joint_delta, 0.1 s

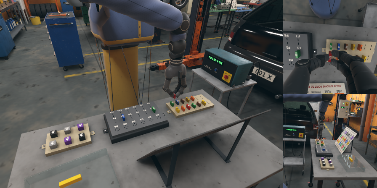R joints 98 17 -113 109 -64 0 92, 659 52 120, 1 7 -100, 3 100 7, 2, tips 0 -12 176, 15 13 177, -15 12 178. Torso joints 823. Base. Camera 1257 -404 620, -75 33 -57, 40 92 0

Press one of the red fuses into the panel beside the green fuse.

R504551490522500497468498t500527485i500478490m500479490 B500500500
